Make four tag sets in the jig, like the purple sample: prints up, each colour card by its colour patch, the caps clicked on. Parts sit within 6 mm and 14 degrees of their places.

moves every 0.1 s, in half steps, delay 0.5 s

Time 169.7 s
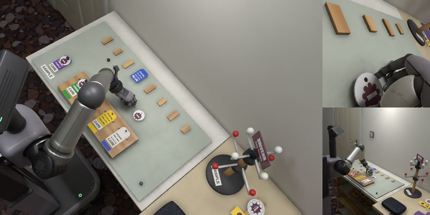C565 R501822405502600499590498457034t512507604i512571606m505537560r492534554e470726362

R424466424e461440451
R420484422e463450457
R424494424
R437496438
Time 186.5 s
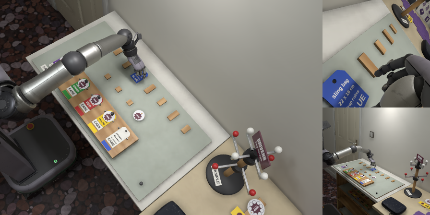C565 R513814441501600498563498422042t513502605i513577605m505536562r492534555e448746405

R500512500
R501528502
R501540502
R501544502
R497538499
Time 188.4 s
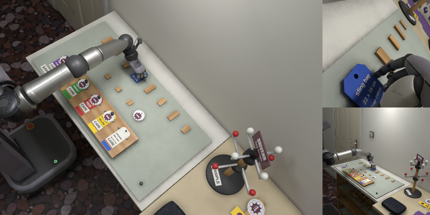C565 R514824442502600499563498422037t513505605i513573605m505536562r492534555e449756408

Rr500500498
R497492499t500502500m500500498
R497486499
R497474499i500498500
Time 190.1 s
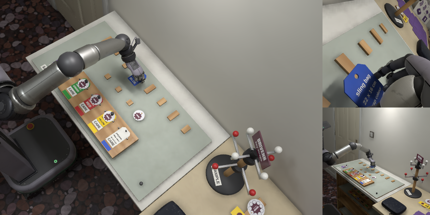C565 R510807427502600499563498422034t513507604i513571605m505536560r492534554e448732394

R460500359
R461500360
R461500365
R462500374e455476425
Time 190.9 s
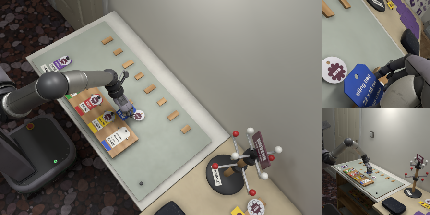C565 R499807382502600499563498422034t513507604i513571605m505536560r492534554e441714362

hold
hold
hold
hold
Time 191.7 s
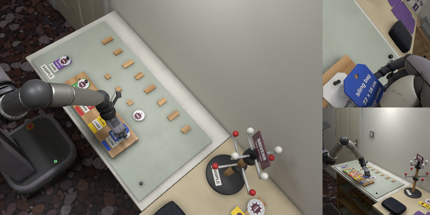C565 R493807360502600499563498422034t513507604i513571605m505536560r492534554e432708353

hold
R499498503
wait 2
R500518507498500501500
R502538511
R503550512498500504500
R505550509498500504500
R504538502
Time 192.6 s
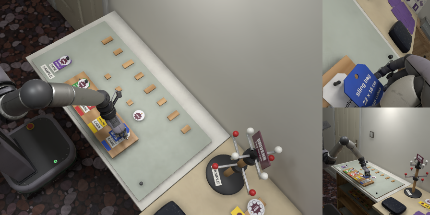C565 R493807360502600499563498422034t513507604i513571605m505536560r492534554e432708353

R502526496
R500518496
R498514497
R497512499
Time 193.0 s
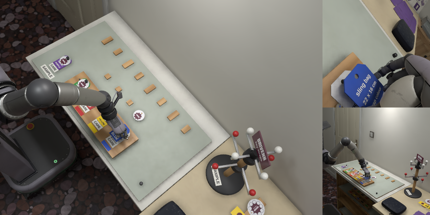C565 R493812362501600498563498422034t513507604i513571605m505536560r492534554e436711355

R498510501
hold
hold
hold
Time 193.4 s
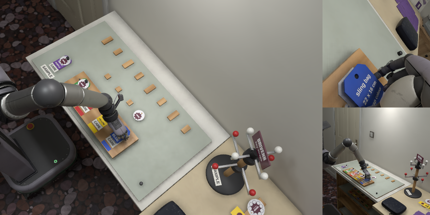C565 R494817361500600497563498422034t513507605i513571605m505536560r492534554e440714357

hold
hold
hold
hold
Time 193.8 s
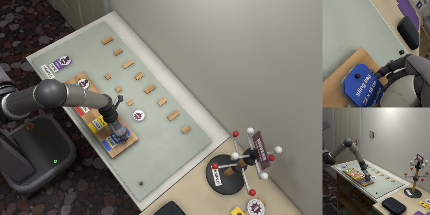C565 R494819361500600497563498422034t513507604i513571605m505536560r492534554e441714357

R497500499
hold
hold
R498500501
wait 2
Rt500501500i500499500
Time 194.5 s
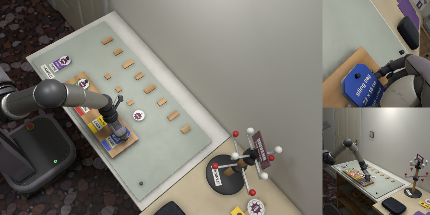C565 R494819361500600497563498422034t513507604i513571605m505536560r492534554e441715357

R498498501t500499500i500499500
Rt500498500i500502500
R498496501t500497500i500503500
R498490501t500496500i500505500
R498482501t500496500i500505500
R498472501m500500501r500500501
R501464506500498500500m500500502
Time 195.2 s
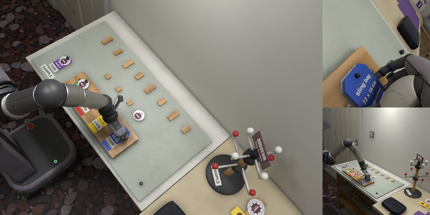C565 R494819361500600497563498422034t513507604i513571605m505536560r492534554e441714357

R517458525500488500500r500500502
R535458551500476500500
R556468578501462497500t499500500
R572480597501454497500
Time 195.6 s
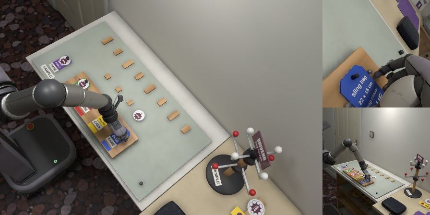C565 R494818361500600497563498422040t513503605i513576605m505536560r492534554e440714357

R578496607501450497500
R578506607503452498500
R563520590503458498500
R546528566503466498500
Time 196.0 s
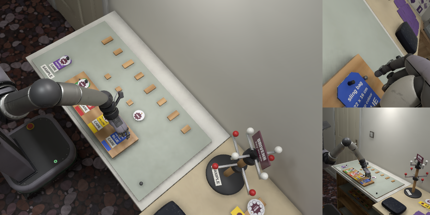C565 R496812364500600497566498425043t513501604i513577605m505536562r492534555e438712356

R525524538501478497500
R511514519
hold
hold
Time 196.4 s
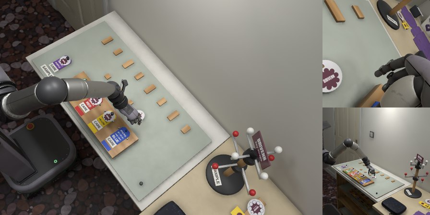C565 R507811379501600498583498444043t512501604i513577605m505536562r492534556e442716360

hold
hold
hold
hold
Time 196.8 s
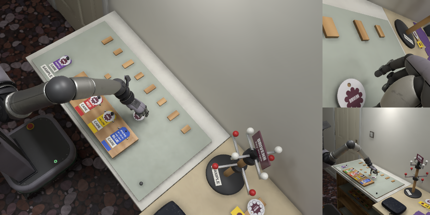C565 R514814387502600499590498457043t512501604i513577605m505536562r492534556e447720364

hold
R498496501
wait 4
R500514500
R500530500
R498544501
R498548501
R498540501
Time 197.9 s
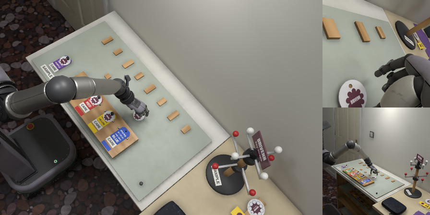C565 R514814388502600499590497457043t512501604i513577605m505536562r492534556e447720364

R498532501
hold
hold
hold
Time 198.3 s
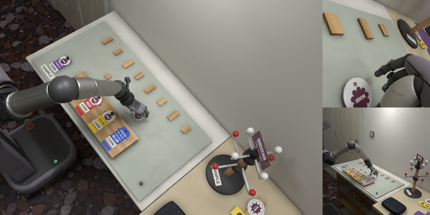C565 R514819388502600499590497457043t512501604i513577605m505536562r492534556e448722365

hold
hold
Rt500505500i499495500
hold
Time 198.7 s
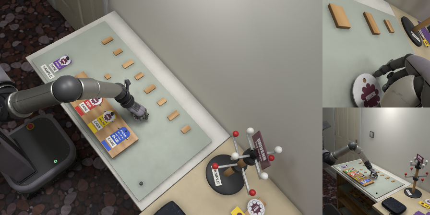C565 R514824388502600499590497457043t512501604i513577605m505536562r492534556e450725367

Ri500495500
Rt500504500i500496500
Ri500496500
Rt500503500
Rt500501500i500498500
Rm500500499r500500499
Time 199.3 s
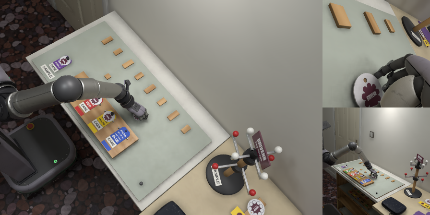C565 R514824388502600499590497457036t512505604i512573605m505536562r492534556e451725367

R498496501r500500498
R498492501t501502500i501498500m500500498
R498482501
R497470499t500502500
R496456498i500498500
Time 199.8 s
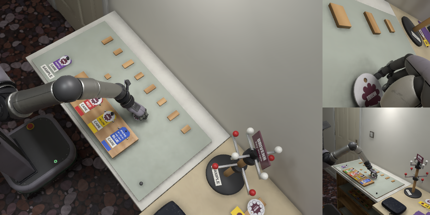C565 R514824388502600499590497457034t512507604i512571605m505536562r492534556e451725367

R492444495
R484434481
R470430462
R453438437
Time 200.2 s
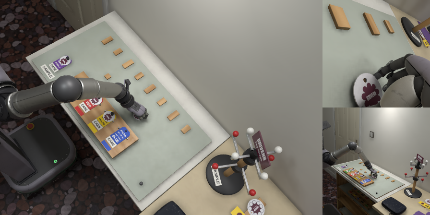C565 R514823388502600499590497458034t513507604i513571605m505537560r492534554e450725367

R439456418
R432476410e437454449
R430490411e438454479
R439496422e443456506
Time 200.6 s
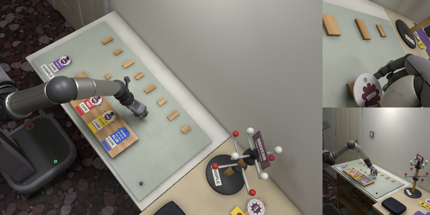C565 R513815386503600499590497457034t512507604i513571605m505536560r492534554e447720364

R449496435e454462521
R463498454e469474523
Re483484517
hold
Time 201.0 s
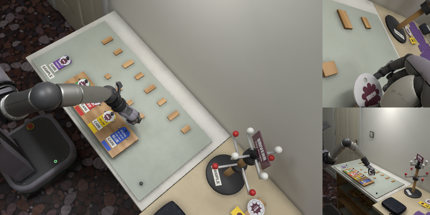C565 R504808374503600499591497458034t512507604i513571605m505536560r492534554e438713354

hold
hold
R498498501
hold
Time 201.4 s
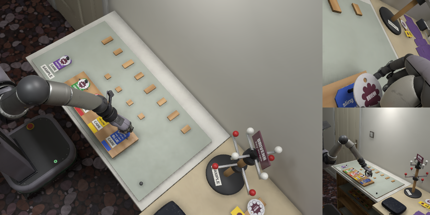C565 R497808364503600499591497458034t512507604i513571605m505536560r492534554e430707355

R498508501e506504506
R496524505e520510518
R497540507499502498500e530516519
R497546507
R499540503
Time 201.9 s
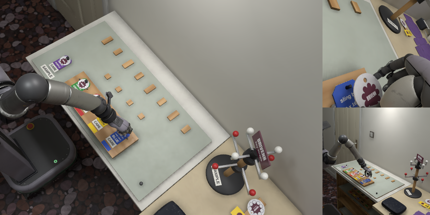C565 R496808363502600499590497457034t512507604i513571605m505536560r492534554e429706356

R502530496
R503522493
R501516497
R498512501
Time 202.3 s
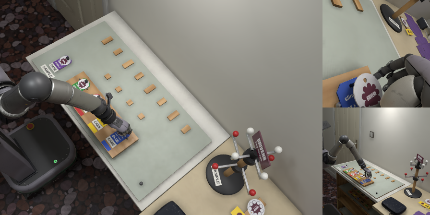C565 R496811363503600499590497457034t512507604i513571605m505536560r492534554e431707358

R498508501
hold
hold
hold
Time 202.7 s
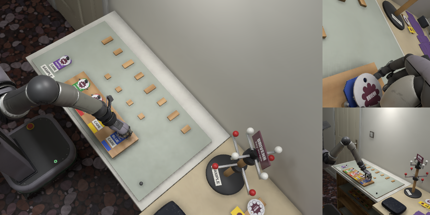C565 R496817363503600499590497457034t512507604i513571605m505536560r492534554e436710358

R498498501
R498496501t500501500i500499500
Rt500499500i500501500
R498494501t500498500i500502500
